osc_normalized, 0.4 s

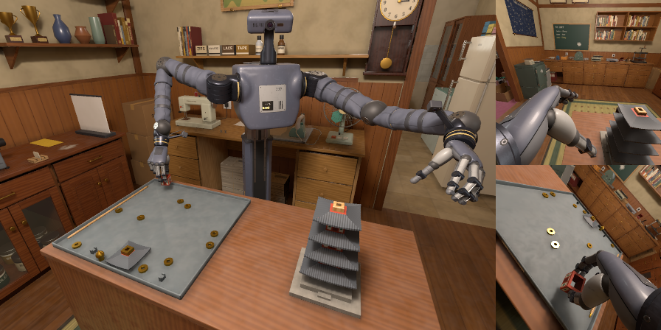R 120 -498 73, 0 0 -100, 96 -28 0, 31, tips 15 23 124, 24 69 125, 6 69 125, -10 40 60, -21 40 54. L 786 145 293, 3 -70 -71, -93 24 -28, 96, tips 15 12 123, 21 -106 124, 4 -106 125, -13 -107 122, -28 -104 102. Base. Camera 1151 -387 580, -88 23 -42, 26 97 -1

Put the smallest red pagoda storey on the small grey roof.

[0.491, -0.060, 0.424, 0.001, -0.003, -0.075, 0.67, 0.000, 0.000, 0.000, 0.000, 0.000, 0.000, 0.000, 0.000, 0.000, 0.000, 0.003, -0.009, 0.000, 0.001, -0.006, 0.000, 0.000, 0.000, 0.000, 0.000, 0.000, -1.00, 0.000, 0.000, 0.000, 0.000, 0.000, 0.000, 0.000, 0.000, 0.000, 0.000, 0.000, 0.000, 0.000, 0.000, 0.000, 0.000, 0.000, 0.000]
